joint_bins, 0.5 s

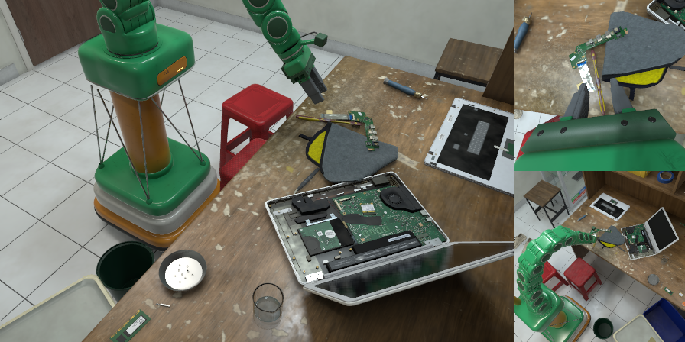R joints 2 10 5 30 -49 -2 -153, 715 12 97, 58 15 -80, 26 -97 0, 40. Camera 1048 -857 690, -37 62 -69, 86 52 0

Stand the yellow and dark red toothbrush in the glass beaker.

121 132 132 124 122 130 129 109
